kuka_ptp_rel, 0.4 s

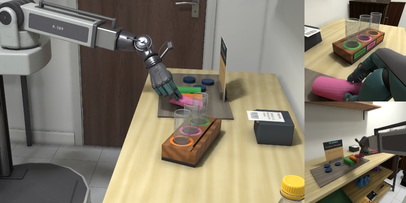R joints 16 81 60 -41 -45 106, 690 -265 75, 58 -2 -81, -1 -100 2, 21, tips 15 23 122, 24 57 122, 7 62 124, -9 32 79, -18 32 70. Torso joints 609. Base. Camera 605 -1795 668, 0 93 -38, 100 1 2

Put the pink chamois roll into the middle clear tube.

PTP_REL {A1 1.48, A2 8.34, A3 6.0, A4 1.91, A5 -2.62, A6 -32.47}
GRIP(15.3)
SET_index({index_x 0.4, index_y -5.4, index_z -1.0})
